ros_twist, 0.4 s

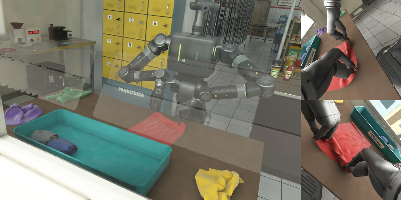R 301 -73 848, -3 0 -100, 97 22 -3, 0, tips 13 44 123, 21 45 124, 2 50 125, -12 47 122, -28 49 109. L 304 84 837, -4 -3 -100, -12 99 -2, 0, tips 12 -40 123, 22 -48 125, 6 -50 127, -12 -46 121, -27 -49 110. Base. Camera 1541 459 1463, -84 -40 -38, -46 88 9

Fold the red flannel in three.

right_twist: {linear: {x: 0.046, y: -0.004, z: 0.048}, angular: {x: -0.05, y: 0.15, z: 0.00}}
right_gripper: {position: 0.000}
right_thumb: {thumb_x: 0.000, thumb_y: 0.000, thumb_z: 0.000}
right_index: {index_x: 0.000, index_y: 0.000, index_z: 0.000}
right_middle: {middle_x: 0.000, middle_y: 0.000, middle_z: 0.000}
right_ring: {ring_x: 0.000, ring_y: 0.000, ring_z: 0.000}
right_little: {little_x: 0.000, little_y: 0.000, little_z: 0.000}
left_twist: {linear: {x: 0.039, y: 0.001, z: 0.085}, angular: {x: -0.01, y: 0.12, z: -0.26}}
left_gripper: {position: 0.000}
left_thumb: {thumb_x: 0.000, thumb_y: 0.000, thumb_z: 0.000}
left_index: {index_x: 0.000, index_y: 0.000, index_z: 0.000}
left_middle: {middle_x: 0.000, middle_y: 0.000, middle_z: 0.000}
left_ring: {ring_x: 0.000, ring_y: 0.000, ring_z: 0.000}
left_little: {little_x: 0.000, little_y: 0.000, little_z: 0.000}
cmd_vel: {linear: {x: 0.000, y: 0.000}, angular: {z: 0.000}}
